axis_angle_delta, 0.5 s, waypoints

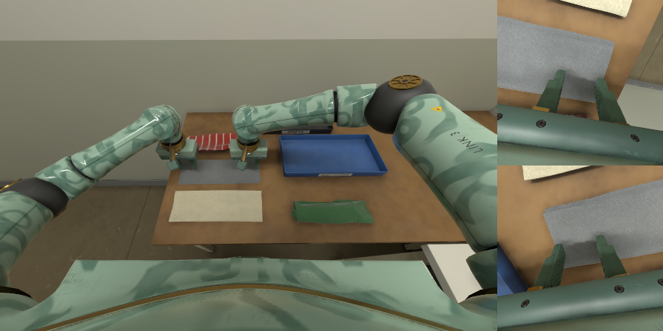R 455 0 41, 0 -1 -100, -1 100 -1, 43. L 452 219 41, -1 1 -100, 0 100 1, 41. Base. Head 0 58. Camera 140 0 546, 53 0 -85, 0 -100 0

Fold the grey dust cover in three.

right position: 0.1 0.0 -1.3; rotation: 0.42 -0.82 0.39 0.2
left position: 0.0 0.0 -1.3; rotation: -0.15 -0.89 -0.42 0.2
base: 0.0 0.0 0.0
head: 0.1 0.0
